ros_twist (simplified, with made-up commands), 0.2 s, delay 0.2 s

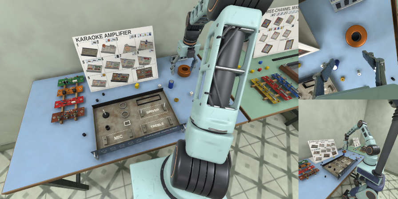R 553 -195 85, 0 0 -100, 0 -100 0, 104. Base. Camera -9 120 644, 58 -12 -81, -21 -98 0

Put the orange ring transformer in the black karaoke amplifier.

twist: {linear: {x: 0.000, y: 0.000, z: 0.000}, angular: {x: 0.00, y: 0.00, z: 0.00}}
gripper: {position: 0.104}
cmd_vel: {linear: {x: 0.060, y: -0.135}, angular: {z: 0.10}}
